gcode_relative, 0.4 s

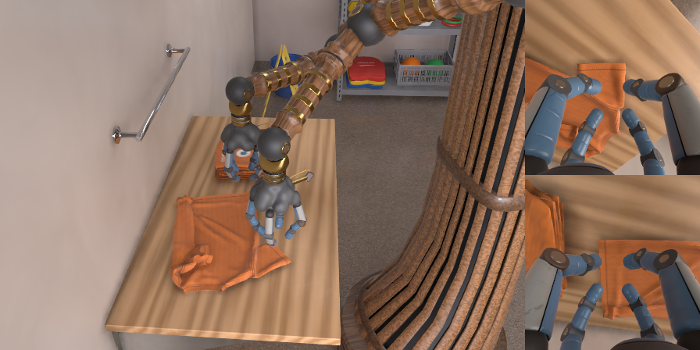R 596 -218 113, 0 0 -100, 77 64 0, 51, tips 0 -35 179, 35 0 179, 0 35 179, -35 0 179. L 561 89 113, 0 0 -100, -90 43 0, 50, tips 0 35 179, 35 0 179, 0 -35 179, -35 0 179. Base. Camera 788 1174 1080, -14 -81 -57, -98 20 -3

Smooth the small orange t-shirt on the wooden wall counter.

T1 G91 G1 X-11.8 Y3.7 Z-14.1 A0.0 B0.1 C-0.5 S50.6
T2 G91 G1 X-9.3 Y-7.4 Z-14.5 A0.0 B0.1 C0.5 S50.4
